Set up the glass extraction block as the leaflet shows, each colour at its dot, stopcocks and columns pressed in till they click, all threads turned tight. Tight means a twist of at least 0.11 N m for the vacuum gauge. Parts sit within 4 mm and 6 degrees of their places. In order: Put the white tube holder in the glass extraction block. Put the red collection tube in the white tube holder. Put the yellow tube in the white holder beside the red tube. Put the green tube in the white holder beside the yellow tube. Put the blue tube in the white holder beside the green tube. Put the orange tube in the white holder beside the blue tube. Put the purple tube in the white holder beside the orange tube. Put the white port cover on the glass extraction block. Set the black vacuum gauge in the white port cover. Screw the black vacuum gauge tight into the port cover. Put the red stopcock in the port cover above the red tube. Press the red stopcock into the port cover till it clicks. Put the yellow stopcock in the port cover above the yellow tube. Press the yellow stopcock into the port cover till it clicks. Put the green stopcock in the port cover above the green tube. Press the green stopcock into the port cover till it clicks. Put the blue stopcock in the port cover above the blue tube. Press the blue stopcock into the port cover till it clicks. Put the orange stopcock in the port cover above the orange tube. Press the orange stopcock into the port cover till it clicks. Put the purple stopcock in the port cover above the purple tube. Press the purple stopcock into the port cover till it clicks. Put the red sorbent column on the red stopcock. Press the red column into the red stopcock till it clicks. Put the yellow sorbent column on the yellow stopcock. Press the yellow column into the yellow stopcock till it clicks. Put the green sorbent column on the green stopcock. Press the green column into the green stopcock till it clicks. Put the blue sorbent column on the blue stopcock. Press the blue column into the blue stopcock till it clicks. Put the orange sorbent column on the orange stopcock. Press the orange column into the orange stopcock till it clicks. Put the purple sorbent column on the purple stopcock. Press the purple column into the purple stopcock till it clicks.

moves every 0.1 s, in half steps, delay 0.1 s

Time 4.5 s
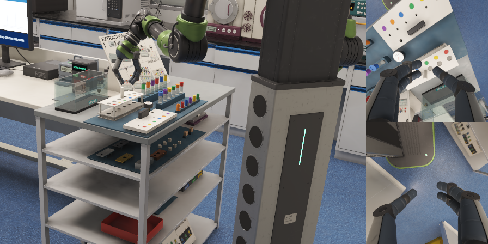C519 R607655642500600500458500591039t500471645i512528647m488528647e630547597 L453599665500600500411500455022t500520646i512482646m488482646e509551594

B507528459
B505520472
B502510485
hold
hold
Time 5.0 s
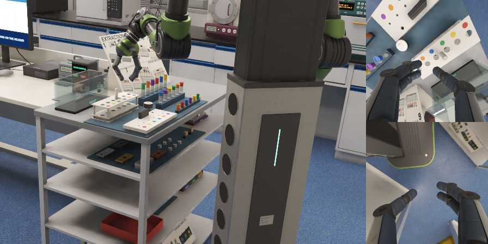C519 R602655636500600500468500595039t500471645i512528647m488528647e618547587 L451599676500600500406500466022t500520646i512482646m488482646e497551601

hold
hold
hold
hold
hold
